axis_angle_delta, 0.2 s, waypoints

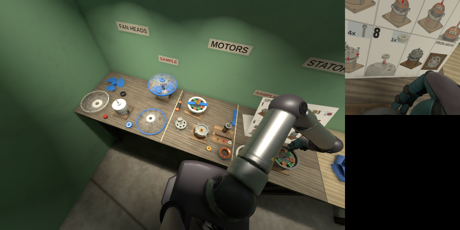R 468 -433 98, -22 13 -97, 85 -47 -26, 4, tips 14 34 125, 26 51 125, 7 54 126, -10 43 56, -22 42 51. Base. Camera 7 175 874, 49 17 -85, 33 -94 0

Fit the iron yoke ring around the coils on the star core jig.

position: 0.3 -0.1 -1.0; rotation: 0.47 0.88 0.00 5.3; gripper: 0.0; thumb: 0.6 4.1 -2.1; index: -0.7 -1.8 -0.9; middle: -0.3 -1.9 -1.2; ring: 0.0 -0.1 0.0; little: 0.1 0.0 0.0
base: 0.0 0.0 0.0
